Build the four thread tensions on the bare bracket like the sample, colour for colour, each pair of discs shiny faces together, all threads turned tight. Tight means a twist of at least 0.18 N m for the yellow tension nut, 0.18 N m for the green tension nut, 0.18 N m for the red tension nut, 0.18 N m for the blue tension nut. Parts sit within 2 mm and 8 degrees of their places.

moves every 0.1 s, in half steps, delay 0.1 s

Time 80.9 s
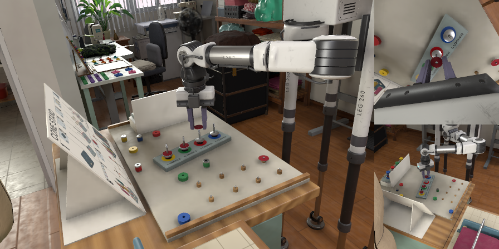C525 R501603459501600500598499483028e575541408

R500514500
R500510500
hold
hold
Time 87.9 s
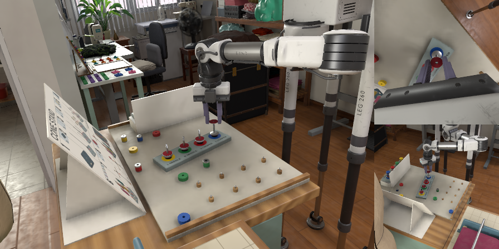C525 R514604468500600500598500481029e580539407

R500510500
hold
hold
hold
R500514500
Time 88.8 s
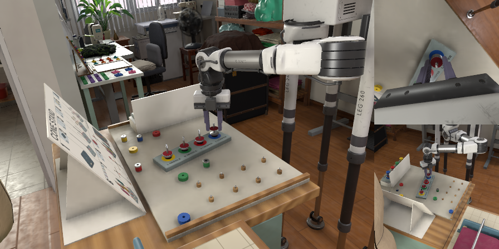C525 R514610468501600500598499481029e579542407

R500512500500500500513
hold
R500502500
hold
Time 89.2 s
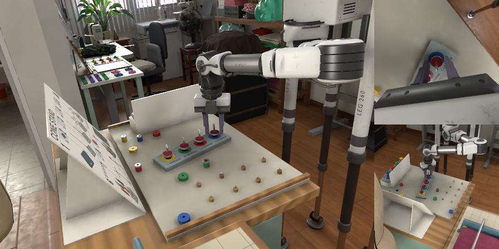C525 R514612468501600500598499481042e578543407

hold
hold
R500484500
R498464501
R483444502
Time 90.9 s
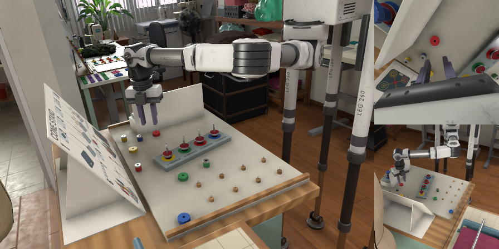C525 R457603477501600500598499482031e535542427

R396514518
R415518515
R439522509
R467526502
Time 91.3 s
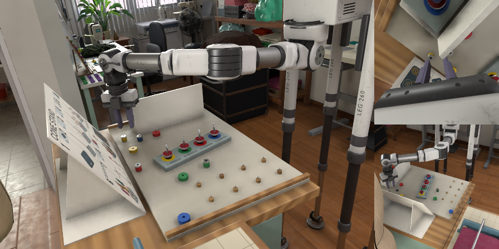C525 R438606480501600500598499482031e520546442

R487526500
R497516499
hold
hold
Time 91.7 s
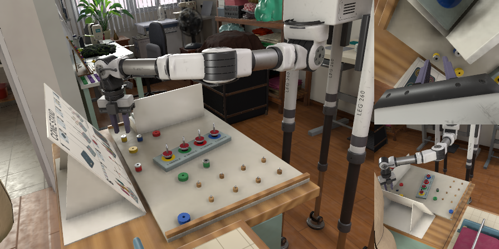C525 R435610480501600500598499482031e517549446

R500500500
R500502500
R500510500
R500518500
R500528500
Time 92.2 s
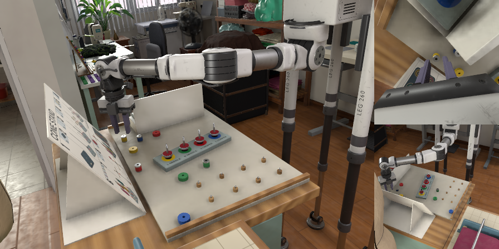C525 R435611480500600500598500482031e518549445

R500534500
R500528500
R500516500
R500508500
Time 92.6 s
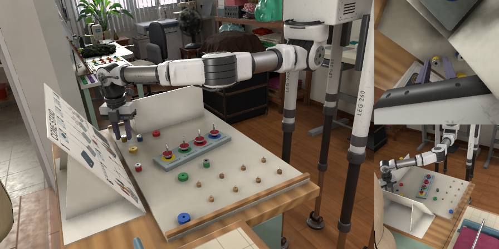C525 R435617480501600500598499482031e517552445

hold
hold
hold
R498500501500500500470
hold
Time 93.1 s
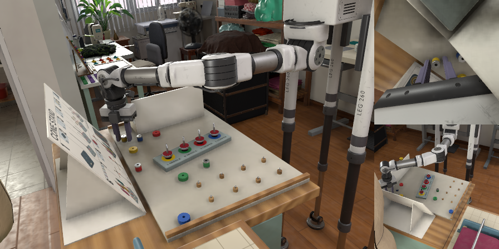C525 R435618480500600500598500482031e517553445

R500500500
hold
hold
hold
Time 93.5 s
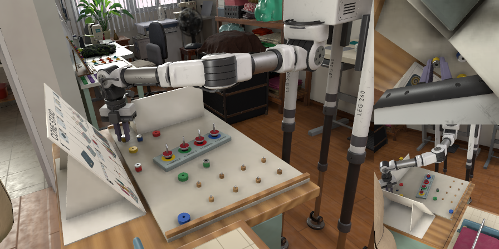C525 R435618480500600500598500482018e517553445

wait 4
R502486499
R508470493
R527456474500498500500
R548454454
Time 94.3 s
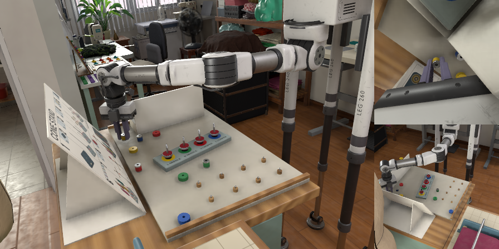C525 R435615480500600500598500482017e518551445

R563460436500496500500
R571468429
R574472427
R574472427501498497500
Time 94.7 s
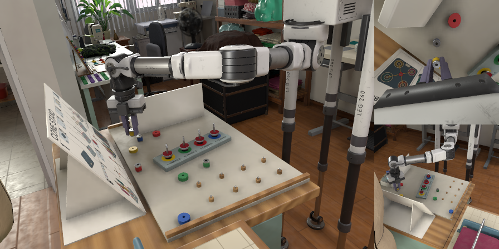C525 R448607468500600500599500484017e530546431

R574472427499496498500
R574472427499496498500
R571474429500496500500
R567476434
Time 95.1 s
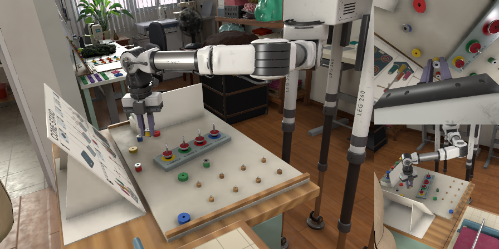C525 R464601453500600500599500486017e547541419

R554486445
R540496460501498497500
R521512480
R507518492
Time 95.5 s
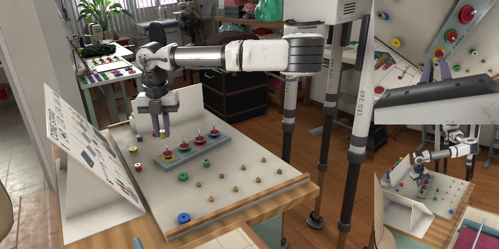C525 R476598441500600500599500488017e560539413

R500514500
hold
hold
hold
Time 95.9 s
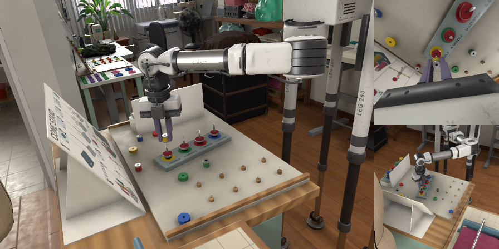C525 R477600441501600500599499488017e561540412

R500504500
R500508500
R500514500
R500516500
hold
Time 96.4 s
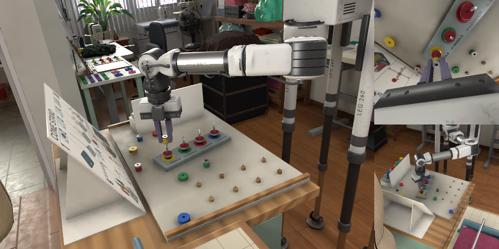C525 R477602441501600500599499488017e561541412

R500504500
hold
hold
R500512500
R500524500
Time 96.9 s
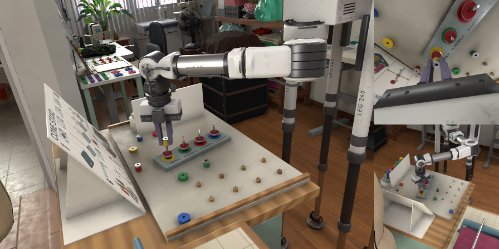C525 R476603441501600500599499488017e561542412

R500528500
R500526500
R500518500
R500512500498500501513
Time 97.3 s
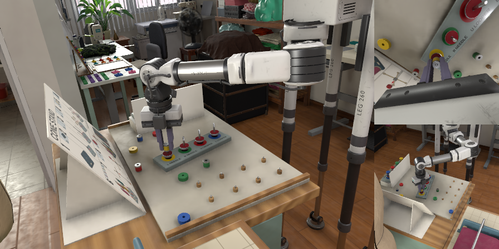C525 R476609441501600500599499488017e561544411

hold
hold
hold
hold
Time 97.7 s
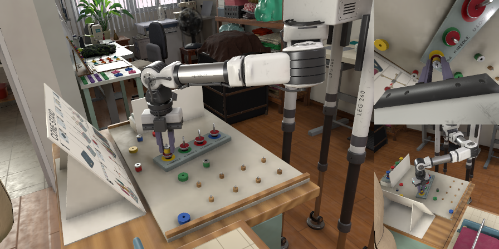C525 R477610441501600500599499488029e561545411

hold
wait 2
R500484500
R505466497
R528456489
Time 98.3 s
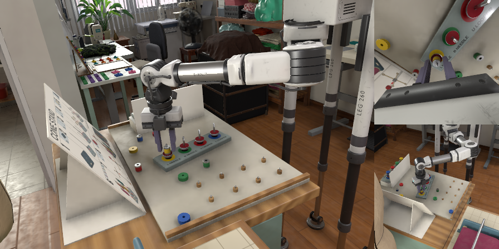C525 R477607440500600499599500488030e561543411

R555462479502502499500e557488483
R580484468
R595508462500502500500
R596528463500502500500
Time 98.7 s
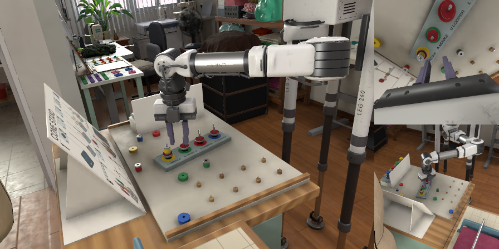C525 R489602436500600500599500487030e572542408

R585540467500502500500
R555554479
R525562491
R505552497
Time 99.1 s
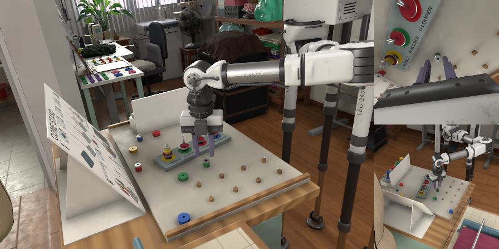C525 R504612430500600500599500486030e590545405

R502534499
R500516500
hold
hold
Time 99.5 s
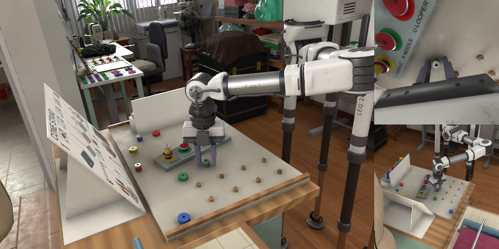C525 R505618430500600500599500486030e590549405

hold
R500500500500500500470
hold
hold
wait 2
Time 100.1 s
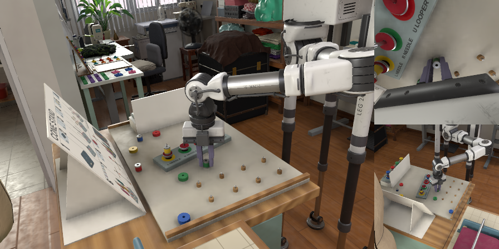C525 R505618430500600500599500486018e590549405

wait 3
R498490501
R496476505
R485462522500502500500
R469454540
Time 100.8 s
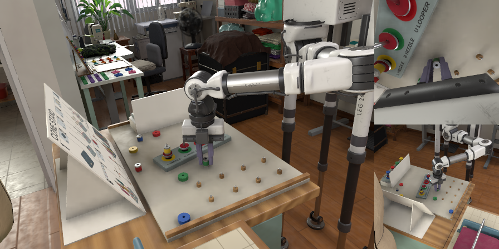C525 R504616431500600500599500486018e590548405

R459448554
R454444562
R456446561
R461454553
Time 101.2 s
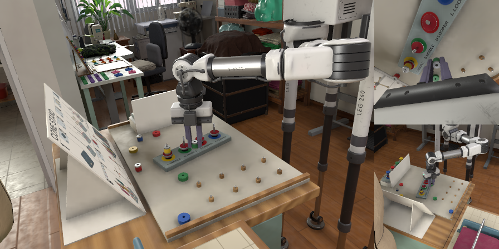C525 R496605441500600500599500485018e579542407

R469470540
R479488528500502500500
R490504515
R496514505
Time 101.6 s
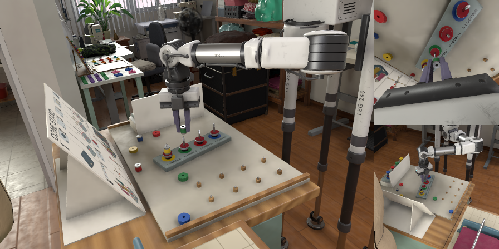C525 R489598449500600500599500484018e570539410

R500512500
hold
hold
hold
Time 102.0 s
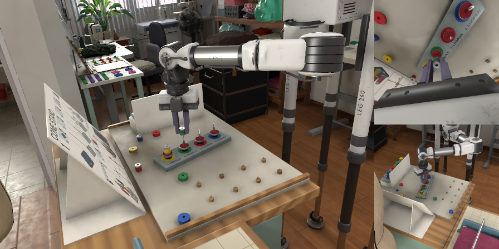C525 R489600450500600500599500484018e569539410

R500504500
R500508500
R500514500
R500514500
R500510500
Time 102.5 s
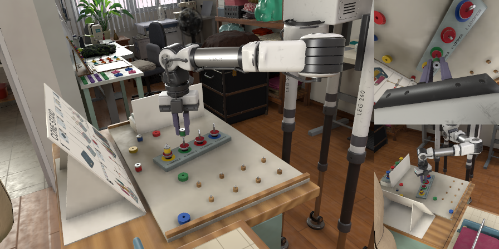C525 R489602450500600500599500484018e569540409

hold
hold
hold
R500512500
R500524500
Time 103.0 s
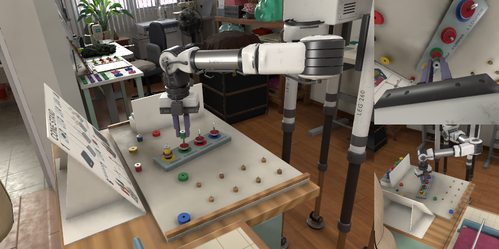C525 R489603450500600500599500484018e569541409

R500530500
R500524500
R500518500
R500512500500500500513
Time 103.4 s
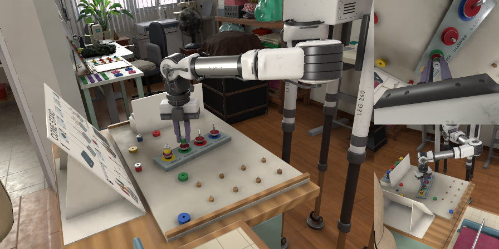C525 R489608450500600500599500484017e568543409

R500506500
hold
hold
hold
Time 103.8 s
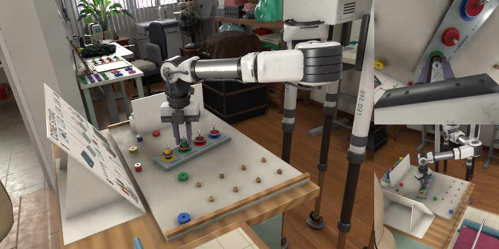C525 R489610450500600500599500484031e568544409

hold
R500484500
R495466498
R475454488
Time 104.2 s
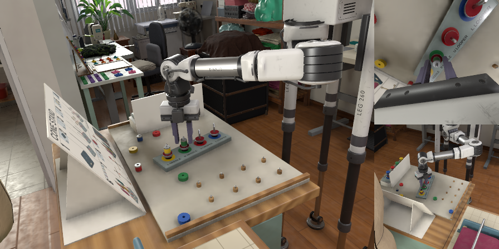C525 R489608450500600500599500484030e568543409

R451454477
R425470463
R407492455
R401508452
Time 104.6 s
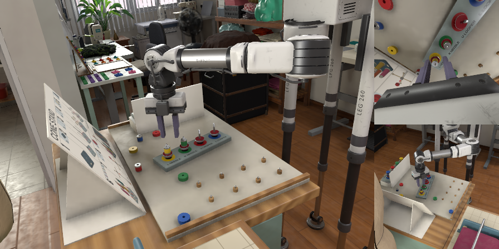C525 R477600444501600500599499484030e562540411

R403516453
R415532457
R431550465
R456564478
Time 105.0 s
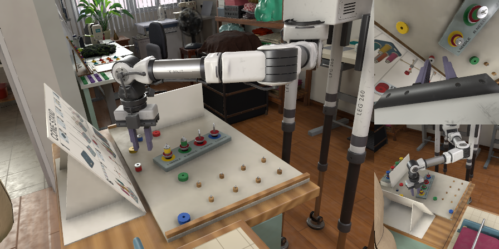C525 R459605434501600500599499484030e548545418

R481568490
R496554497
R500536500
R500516500500502500500
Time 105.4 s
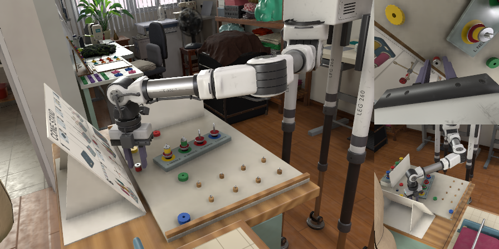C525 R455617432501600500599499484030e543552420

hold
hold
R500500500500500500470
hold
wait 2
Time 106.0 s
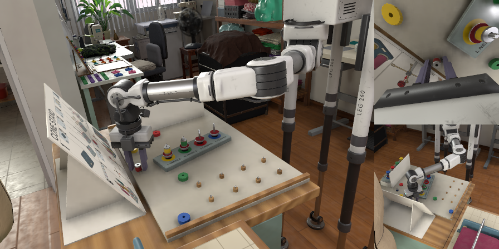C525 R455618432501600500599499483030e543553419

hold
hold
hold
hold
R500484500
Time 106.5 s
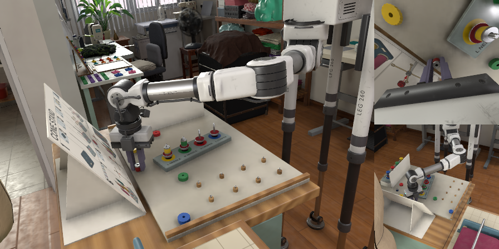C525 R455618432501600500599499483018e543553419

R503464501
R509436504
R522420511
R547426527
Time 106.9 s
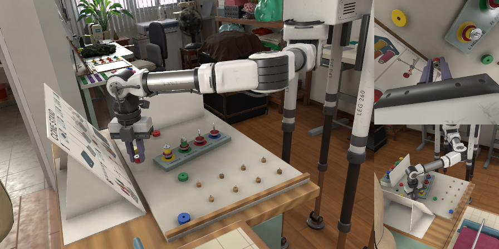C525 R456609433500600500599500483018e544549419

R572448540
R590470549
R597484552
R599492555
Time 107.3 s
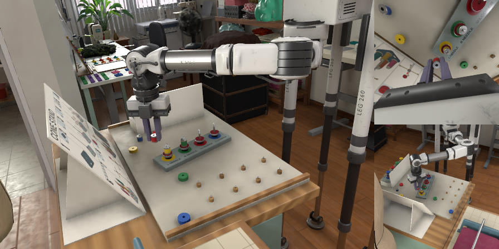C525 R471599442500600499599500483018e554541415

R599494555
R598492554
R592494552
R577500545
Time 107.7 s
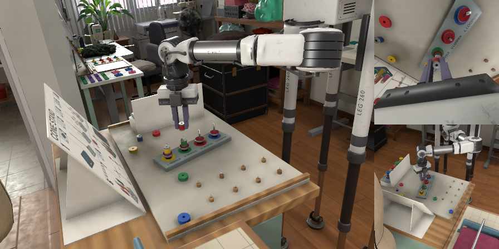C525 R491597453500600499599500483018e568537410

R558508532
R533516518
R513520507
R501514502
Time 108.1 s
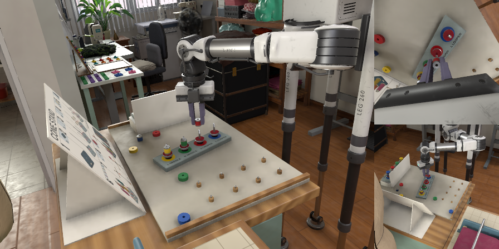C525 R502599459501600500599499483018e575536409

hold
hold
hold
R500504500
R500510500
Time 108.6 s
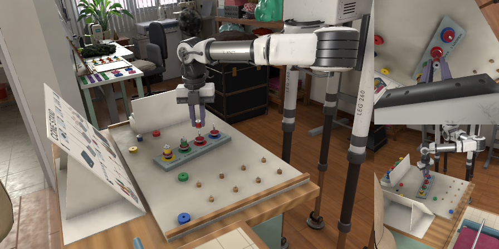C525 R502600459501600500599499483018e575537409

R500514500
R500514500
R500510500
hold
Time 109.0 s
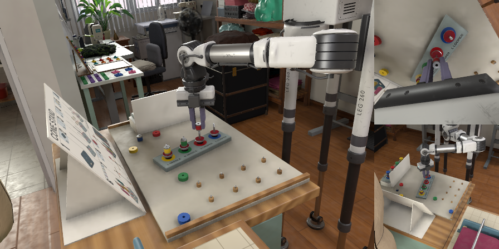C525 R502603459501600500599499483018e575538408

hold
hold
R500512500
R500524500
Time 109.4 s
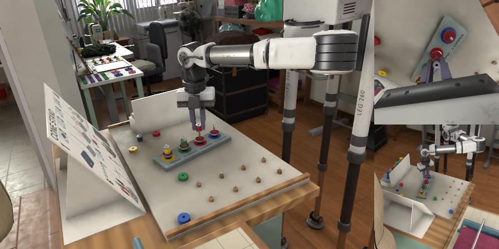C525 R502603459501600500599499483018e575539408

R500528500
R500524500
R500518500
R500512500500498500513
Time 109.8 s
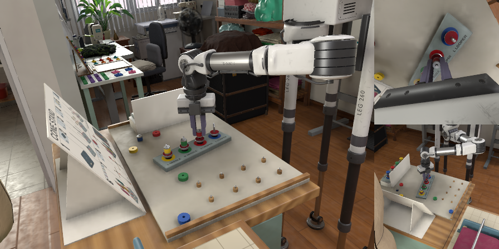C525 R502609459501600500599499483018e574541408

R500506500
hold
hold
hold
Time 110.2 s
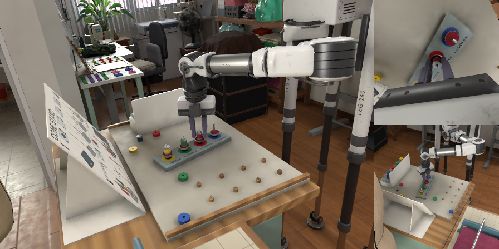C525 R502610459501600500599499484030e574542408

hold
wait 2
R498484501
R495466503
R479456507500490500500
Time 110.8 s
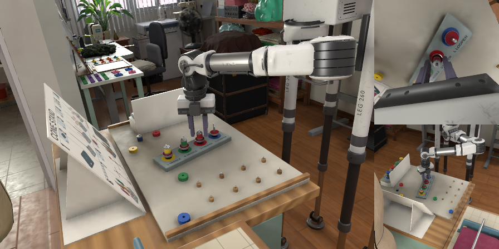C525 R501608459501600500599499484031e574541408

R460460515500480500500
R439476522500470500500
R429494528500464500500
R423508531500462500500
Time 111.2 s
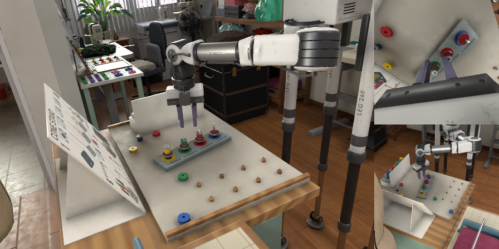C525 R492601463501600500600499500031e567537411

R423514531501462502500
R422516529501460502500
R422516529500460500500
R423514531500462500500
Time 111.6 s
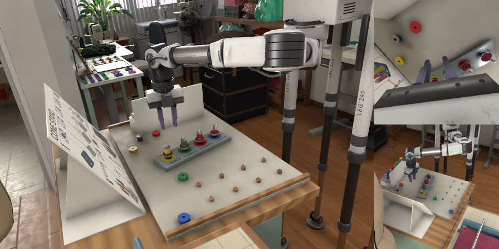C525 R475604469501600501596499529031e551537417

R423514531498462501500
R422514529499462503500
R424516528501462502500
R434518525500466500500
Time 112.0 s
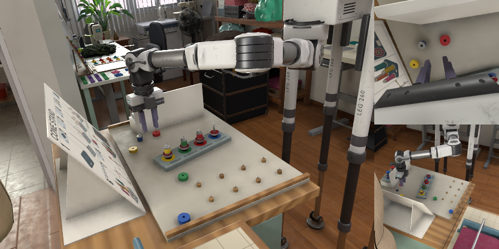C525 R459607475501600500584499554031e536539427

R447522520500474500500
R468534513501484502500
R489544504
R498540501
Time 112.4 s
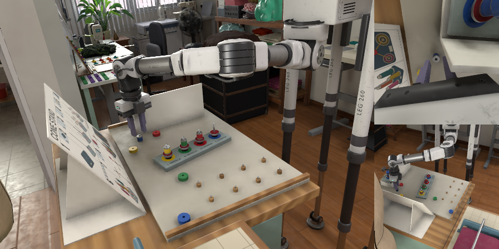C525 R449613478501600501574499568031e527543435

R500528500
R500516500
hold
hold
